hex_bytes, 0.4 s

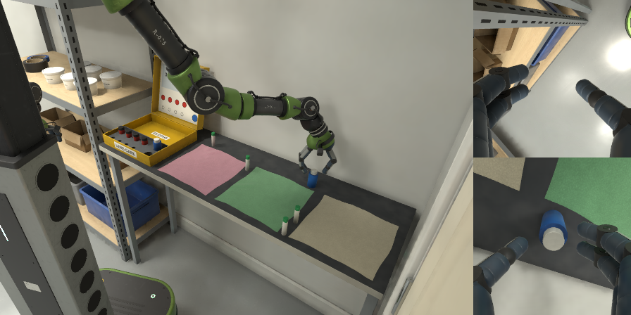R 287 643 926, -1 100 0, -99 -1 14, 51, tips 0 -35 146, 12 34 146, -12 34 147. L -683 635 1039, 3 88 48, -6 48 -88, 50, tips 0 34 145, 12 -32 147, -12 -32 147. Base. Camera 718, 1 54 84, 100 -2 0

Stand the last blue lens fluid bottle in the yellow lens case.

8007FC88A80C80680197A8008008008008008008008008008008008008008008009AB800800800800800800800800800800800800
